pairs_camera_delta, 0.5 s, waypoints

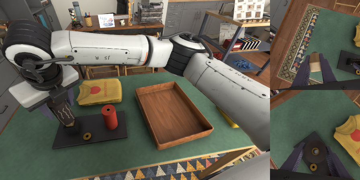R -249 61 407, -31 51 80, 60 -55 58, 60. L -446 15 248, -21 44 87, 82 -40 40, 25. Base. Head -22 43. Camera 471, 0 -73 -69

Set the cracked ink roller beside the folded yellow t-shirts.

R: position x=+0 y=-10 z=-10 rotation rx=+0.0 ry=+0.0 rz=+0.1 grip=-21 | L: position x=+0 y=+0 z=+0 grip=-25 | base forward=+0 left=+0 turn_left=+0.0
